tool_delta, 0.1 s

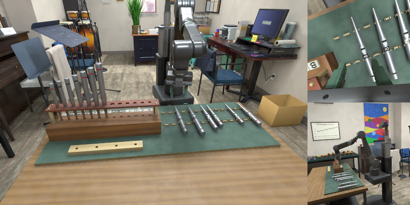R 116 374 747, 3 99 17, 99 0 -17, 50. Base. Camera 541, 0 48 88, 100 0 0

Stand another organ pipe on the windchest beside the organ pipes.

R503529517502517491485 B500500500
